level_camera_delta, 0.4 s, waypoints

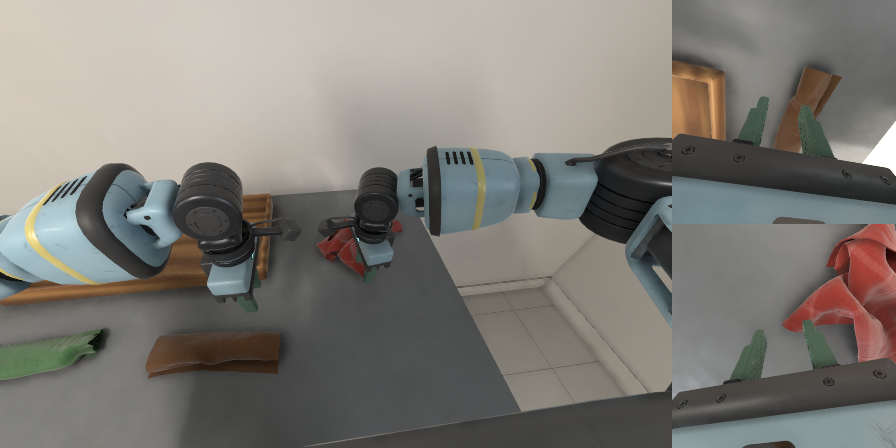R 63 463 332, -2 100 4, -25 -5 97, 44. L -146 398 229, 0 100 0, 11 0 -99, 36. Base. Head -7 45. Camera 510, 0 70 71, 100 0 0

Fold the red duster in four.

R496531502500496500500 L500500500500500500500 B500500500 E501500
